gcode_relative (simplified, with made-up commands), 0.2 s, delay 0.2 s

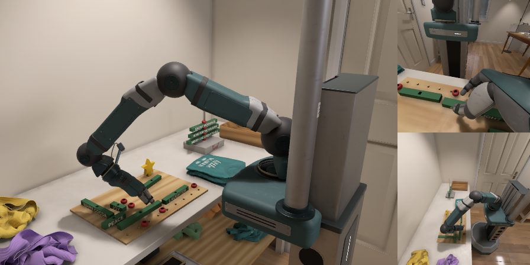R 428 185 808, -2 -59 -81, -99 15 -8, 14, tips 15 27 124, 16 67 125, 6 43 74. Base. Camera -283 837 1371, 57 -75 -33, -80 -61 0

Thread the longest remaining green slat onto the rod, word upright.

G91 G1 X0.0 Y3.7 Z-1.2 A0.9 B0.8 C1.5 S13.8
